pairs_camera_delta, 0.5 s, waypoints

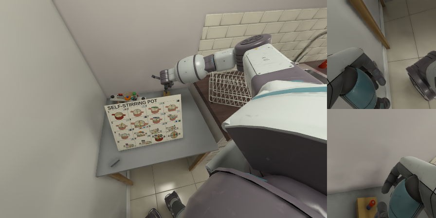R 41 -177 989, -6 55 84, 47 -72 50, 10, tips 24 36 133, 26 80 135, 8 54 93. L -202 749 648, 27 84 47, 53 28 -80, 30, tips 21 -33 153, 30 -83 154, 6 -83 155. Base. Head -36 51. Camera 1535, 0 -63 -78

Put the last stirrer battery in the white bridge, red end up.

R: position x=-8 y=+21 z=+38 rotation rx=+0.1 ry=+0.6 rz=+0.1 grip=+1 thumb thumb_x=+0 thumb_y=+0 thumb_z=+0 index index_x=+0 index_y=+0 index_z=+0 middle middle_x=+0 middle_y=+0 middle_z=+0 | L: position x=+0 y=+0 z=+0 grip=+1 thumb thumb_x=+0 thumb_y=+0 thumb_z=+0 index index_x=+0 index_y=-1 index_z=+0 middle middle_x=+0 middle_y=+0 middle_z=+0 | base forward=+0 left=+0 turn_left=+0.0
